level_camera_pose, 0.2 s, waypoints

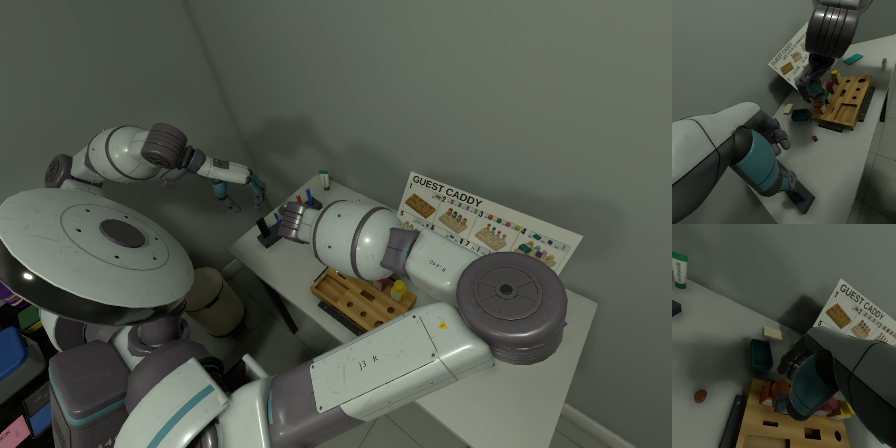R -68 722 538, 0 100 -1, 82 1 58, 36, tips 21 30 153, 33 86 154, 9 86 154. L -340 581 621, 1 100 0, -97 1 -25, 38, tips 22 -29 153, 33 -87 155, 9 -87 155. Camera 1634, -10 74 66, 99 13 0
R483681385500600499582501558036t500500500i500500500m500500500 L415645405501600500403501475038t500500500i500500500m500500500

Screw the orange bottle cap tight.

R483681384499600500550500586035i500499500 L415645405501600500403500475038i500501500
